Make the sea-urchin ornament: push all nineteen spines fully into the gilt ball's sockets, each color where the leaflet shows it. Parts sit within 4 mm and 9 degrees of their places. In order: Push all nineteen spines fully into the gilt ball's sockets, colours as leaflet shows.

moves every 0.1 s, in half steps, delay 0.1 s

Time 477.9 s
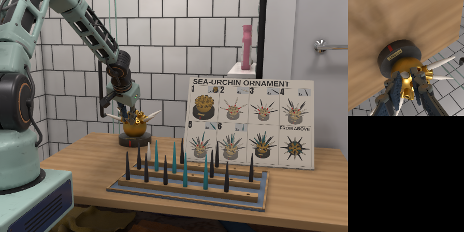C512 R460573579501574567411469535020e421465477

R498458453504494499500
R497450440510486499500
R498444426516478497500
R497442419522474494500e515454433
R496442418524472494500e513460434
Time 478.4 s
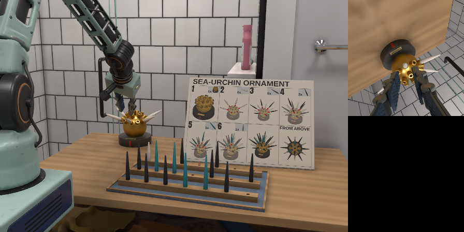C512 R460559562493566575407469518026e424453461

R497446422522474494500
R499452431517480495500
R497462443513488496500
R498472459
R498484477
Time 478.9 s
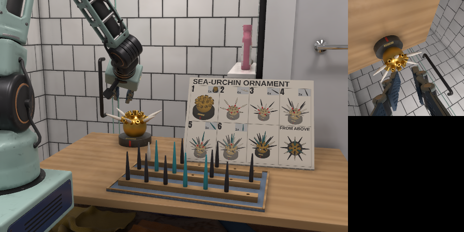C512 R459547545484554583404472500026e427446445

R500492492499498501500
hold
hold
hold
B499501500
B499503500
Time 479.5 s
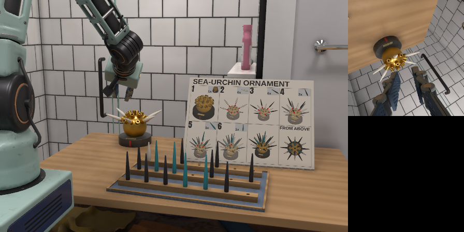C512 R459546544483555582404472500026e427445444

R499500499 B499507500
B499510500
B499514500
B499517500
B498520499
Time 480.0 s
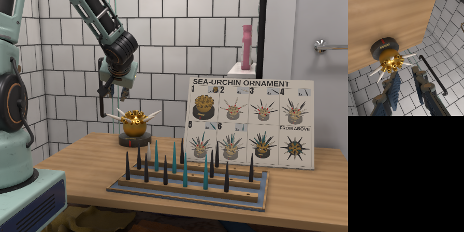C512 R454546544483555582404471500026e421445445

B498523499
R500500500 B497526500
B497529500
B497531500
B497533500
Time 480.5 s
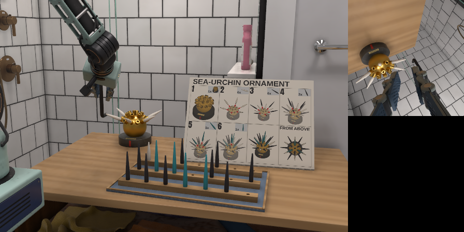C512 R440546546483555582404471500026e406445447

B497534500
B497536499
B496537499
B496538500
B496539500
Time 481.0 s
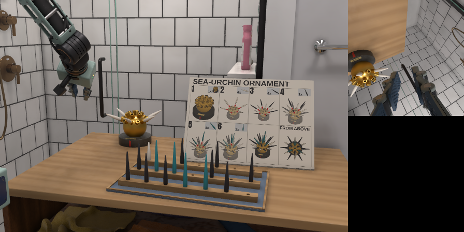C512 R421546549484555582404471500026e387445449

B496539500
B496539499
B497538499
B497537500
B497536500
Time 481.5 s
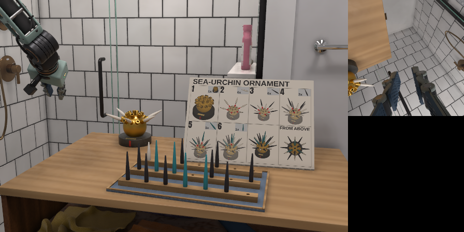C512 R400546552484555582404472500026e366445452

B496536500
B496534499
B497532499
B497530500
B498527500
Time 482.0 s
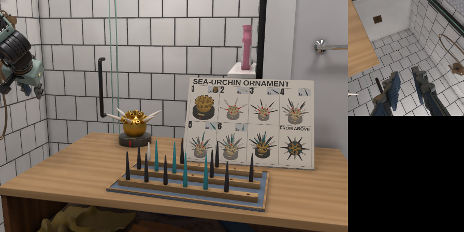C512 R382546554484555582404472500026e348445455

B498525500
B498522500
B498519500
B498515500
B499511500
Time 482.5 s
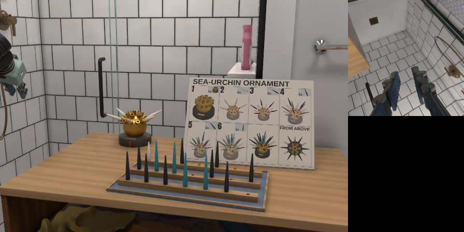C512 R370546556484555582404472500026e337445456

B499508500
B500505499
hold
hold
hold
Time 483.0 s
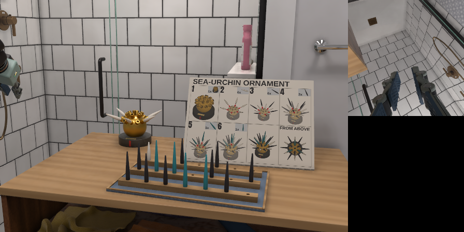C512 R367546556484555582404472500026e335445457

hold
hold
B501501499
B502503496
B503505493
B505508490
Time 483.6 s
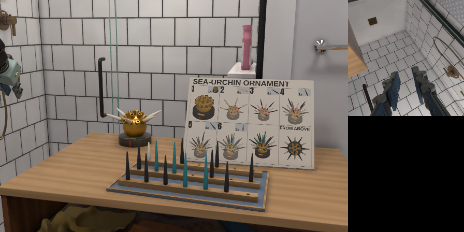C512 R368546557485555582404471501026e334445458

B508510487
B510513483
B511515480
B512517477
B514519474
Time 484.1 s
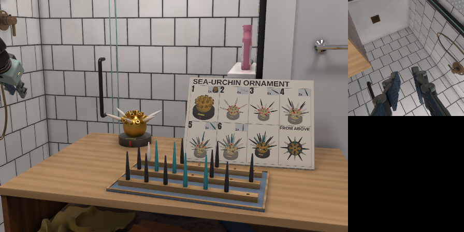C512 R371546560490555583404471507026e331445464

B516521471
B518524468
B519526466
B520527463
B521528461
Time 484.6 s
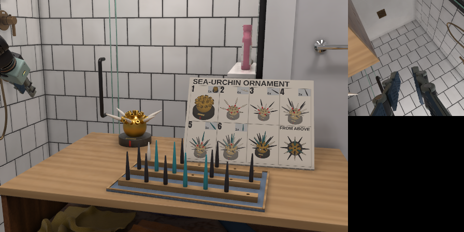C512 R377546566498555584406471517026e327445473

B523530458
B524532457
B525533456
B526534454
B527535451
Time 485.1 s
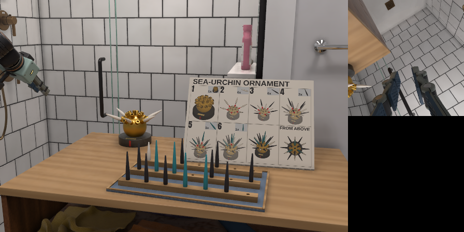C512 R388546573513555583410471533026e323445492

B528536450
B529537449
B528537449
B529538447
B530539446
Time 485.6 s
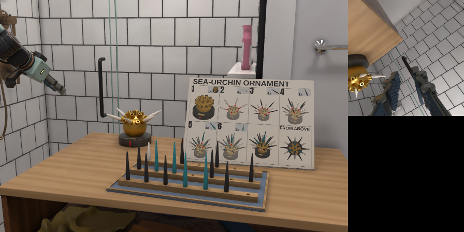C512 R401546578529555579418471550026e322445512

B530539447
B530540446
B531540446
B530538448
B530538448
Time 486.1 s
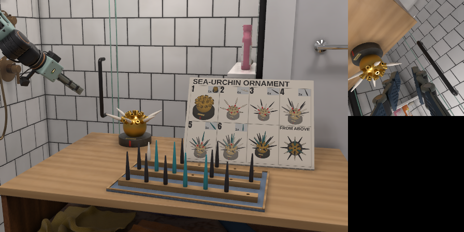C512 R416546582544555571430472565026e325445533

B529537448
B528536450
B527536450
B527536451
B526535453
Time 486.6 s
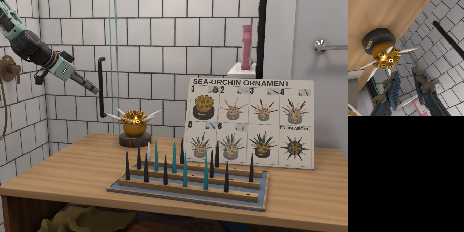C512 R431546582557555562444471577026e332445551

B525533455
B525532456
B523530459
B521528462
B520527463
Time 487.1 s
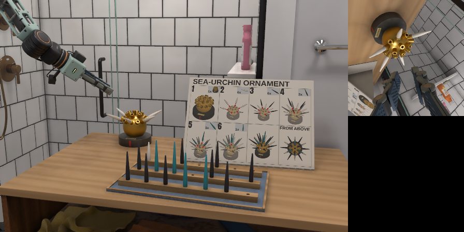C512 R444546580566555551457471586026e341445565

B519525466
B517523469
B515521471
B514519474
B513517477
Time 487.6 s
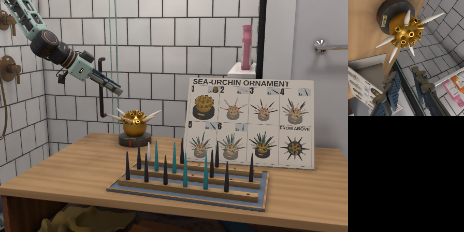C512 R452546577572555543468471590026e348445575

B511515481
B509513483
B506510487
B505507490
B504505493
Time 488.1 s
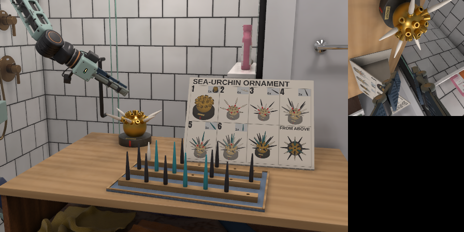C512 R457546575574555538474472592026e352445579

hold
hold
hold
hold
hold
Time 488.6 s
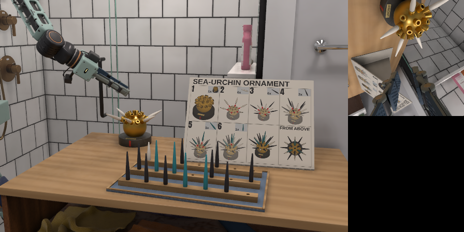C512 R457546575575555538474472592026e353445580

R499506487499500499500
R501512472499500496500
R502520455498498489500
R503526444495498480500
R501532429494498473500
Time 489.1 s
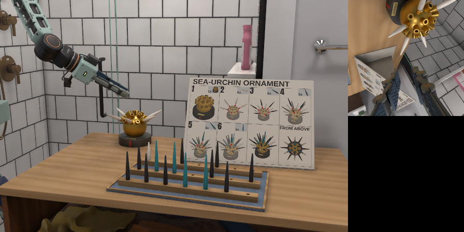C512 R458549568578551537472475593026e361449577

R501538418493498468500
R502542409492498467500
R503542411492498467500
R503540414490500466500e585592427
R502538415492500467500e572596424
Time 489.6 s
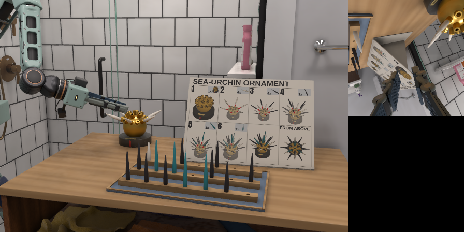C512 R459559545589528536465490593026e385468562

R503534425494500476500
R502530434497502484500
R501520453498502491500
R500514467
R501508483
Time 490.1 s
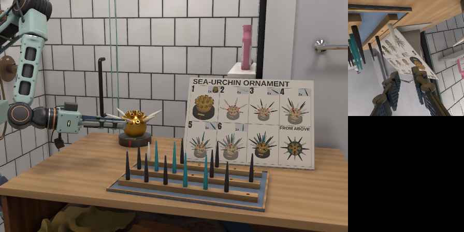C512 R459567528593514535465500594026e393483548

hold
hold
hold
hold
hold
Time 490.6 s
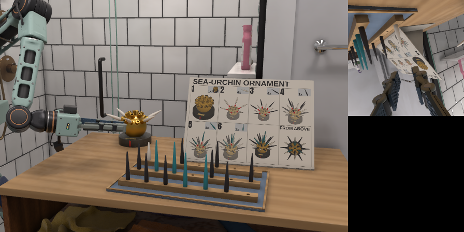C512 R459568526593514534465500594026e393483548

R503500500
hold
hold
hold
R511512503501500499500
R522528507
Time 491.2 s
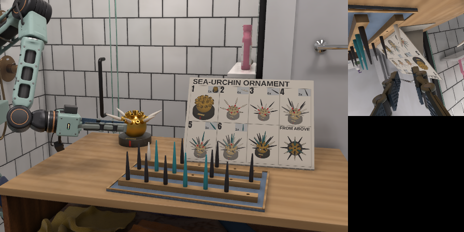C512 R461568527593514535465500594026e393484548

R538548512501498499500e527546500
R551562518501498499500
R557570521
R553566520
R544554516
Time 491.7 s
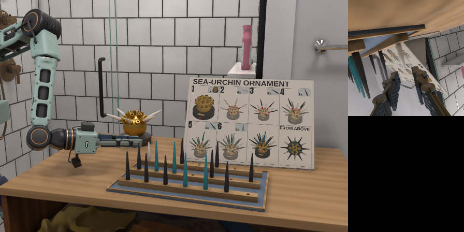C512 R474584531592512536464499593026e401499547

R536544513500502500494
R525532510e512530508
R517522507
R508510503
hold
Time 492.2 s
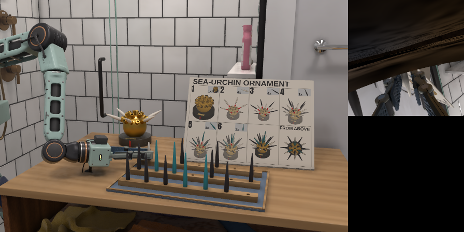C512 R480592534593512536464499593020e403506548

R500500500
R500500500500500500480
hold
R500500500
hold
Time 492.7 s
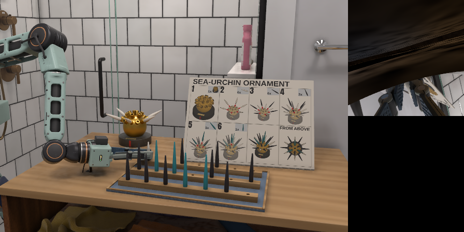C512 R480592534593512535465499593011e403507548

hold
hold
R500486503
R500468503
R500446500
R500432503e486444518
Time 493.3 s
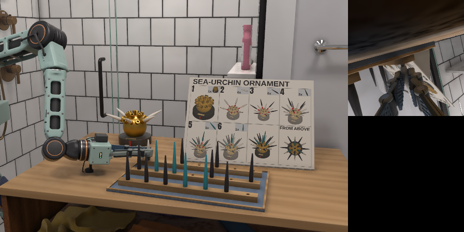C512 R480588534593512535464499593010e402501549

R498420513499500501500e480428532
R496412528494498503500e472414544
R493416549485496508500
R490428563478494512500
R488442573474490516500
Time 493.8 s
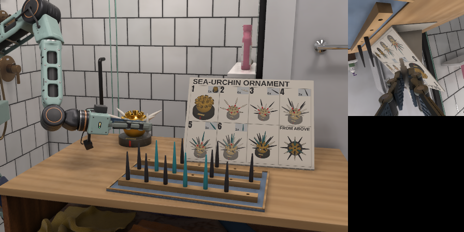C512 R479566542591519536463505593010e393477563

R486452574471488518500
R487458579471486518500
R487464579472486517500
R487470581472486517500e433444560
R486474583472484517500
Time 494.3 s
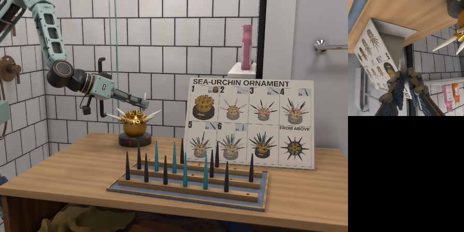C512 R474554563583542537451522584010e375457580

R487476584474482518500
R488478586474482518500
R487484584475480517500
R487488587477478516500
R488494586478478517500
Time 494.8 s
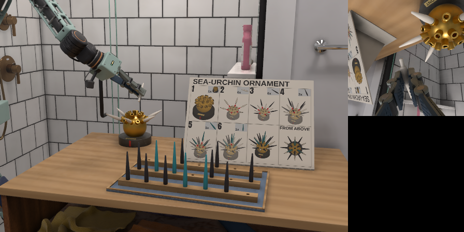C512 R470549586568564536433532567010e360449588

R488502589478478517500
R490516587481476517500
R488530586481476517500e516516550
R489544580485478516500e524524554
R492554577486480515500
